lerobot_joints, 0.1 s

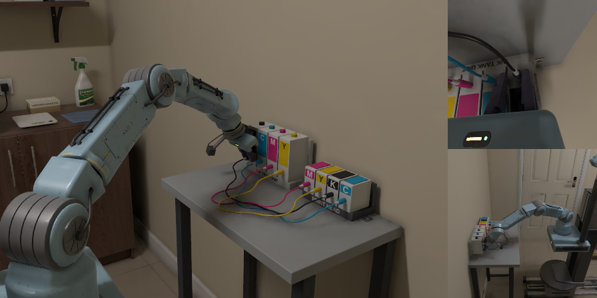R joints -38 59 -17 58 -13 46 21, 732 345 58, 48 0 -88, 0 100 0, 24. Torso joints 484. Camera -62 -721 525, 53 79 -32, 83 -55 0
{"j1.pos": -37.8, "j2.pos": 59.5, "j3.pos": -16.7, "j4.pos": 57.5, "j5.pos": -12.7, "j6.pos": 45.8, "j7.pos": 20.7, "grip.pos": 34, "t1.pos": 484.0}

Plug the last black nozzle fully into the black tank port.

{"j1.pos": -38.2, "j2.pos": 58.7, "j3.pos": -16.9, "j4.pos": 57.8, "j5.pos": -12.9, "j6.pos": 46.5, "j7.pos": 20.6, "grip.pos": 34, "t1.pos": 484.1}
